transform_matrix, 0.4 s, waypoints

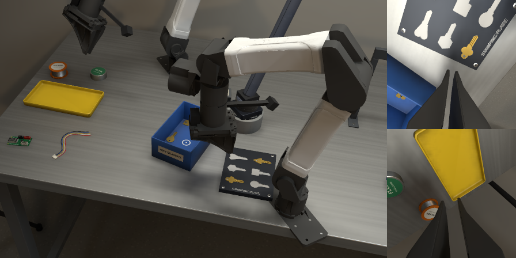R 339 -299 142, 48 -1 -88, 70 61 37, 16. L 145 155 93, -4 1 -100, 39 92 -1, 7. Camera 589 763 796, -37 -66 -66, -89 45 5
right matrix: -0.533 0.699 0.477 0.339 0.791 0.611 -0.011 -0.299 -0.300 0.372 -0.879 0.142; gripper: 0.016
left matrix: -0.922 0.386 -0.040 0.145 0.386 0.922 0.010 0.155 0.041 -0.006 -0.999 0.093; gripper: 0.007

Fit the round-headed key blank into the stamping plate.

right matrix: -0.534 0.698 0.477 0.339 0.791 0.612 -0.011 -0.299 -0.299 0.371 -0.879 0.142
left matrix: -0.988 -0.115 0.101 0.176 -0.122 0.991 -0.059 0.084 -0.094 -0.070 -0.993 0.101; gripper: 0.000
